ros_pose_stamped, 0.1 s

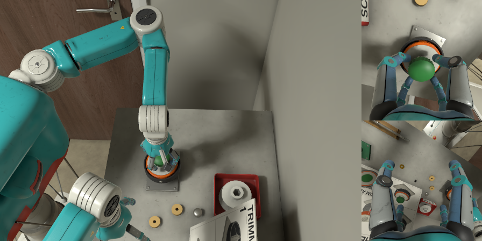R 418 -27 1030, 0 0 -100, 0 100 0, 126, tips 0 -73 123, 72 0 123, 0 72 123, -72 0 123. L 395 243 878, 0 0 -100, -9 -100 0, 59, tips 0 37 123, 37 0 123, 0 -36 123, -36 0 123. Camera 657 -174 1830, -22 49 -84, 93 36 -4
right_pose: {position: {x: 0.4179, y: -0.0269, z: 1.0305}, orientation: {x: 0.000, y: -1.000, z: 0.000, w: 0.001}}
right_gripper: {position: 0.1261}
right_thumb: {thumb_x: 0.0000, thumb_y: -0.0726, thumb_z: 0.1232}
right_index: {index_x: 0.0724, index_y: 0.0000, index_z: 0.1233}
right_middle: {middle_x: 0.0000, middle_y: 0.0724, middle_z: 0.1233}
right_ring: {ring_x: -0.0724, ring_y: 0.0000, ring_z: 0.1233}
left_pose: {position: {x: 0.3947, y: 0.2430, z: 0.8784}, orientation: {x: -0.999, y: 0.045, z: 0.002, w: 0.002}}
left_gripper: {position: 0.0593}
left_thumb: {thumb_x: 0.0000, thumb_y: 0.0366, thumb_z: 0.1234}
left_index: {index_x: 0.0368, index_y: 0.0000, index_z: 0.1234}
left_middle: {middle_x: 0.0000, middle_y: -0.0361, middle_z: 0.1226}
left_ring: {ring_x: -0.0364, ring_y: 0.0000, ring_z: 0.1233}

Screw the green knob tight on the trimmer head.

right_pose: {position: {x: 0.4177, y: -0.0269, z: 1.0306}, orientation: {x: -0.001, y: -1.000, z: 0.000, w: 0.001}}
left_pose: {position: {x: 0.3946, y: 0.2433, z: 0.8785}, orientation: {x: -0.975, y: -0.221, z: 0.004, w: 0.001}}
left_gripper: {position: 0.0595}
left_thumb: {thumb_x: 0.0000, thumb_y: 0.0365, thumb_z: 0.1235}
left_index: {index_x: 0.0364, index_y: 0.0000, index_z: 0.1231}
left_middle: {middle_x: 0.0000, middle_y: -0.0363, middle_z: 0.1226}
left_ring: {ring_x: -0.0362, ring_y: 0.0000, ring_z: 0.1234}
